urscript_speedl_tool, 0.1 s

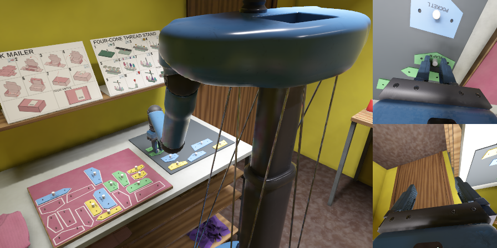R 455 674 1395, -29 82 49, -86 0 -52, 94. L -169 818 1265, 0 100 -1, -74 0 -68, 26. Base. Camera 846, -1 46 89, 100 2 0

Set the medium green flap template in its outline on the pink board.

speedl(in_tool([0.000, 0.000, 0.000, 0.00, 0.00, 0.00]), a=5) # right
rq_move(0) # right
speedl(in_tool([0.000, 0.001, 0.003, 0.00, -0.04, 0.00]), a=5) # left
rq_move(255) # left
set_base([0.000, 0.000, 0.00])
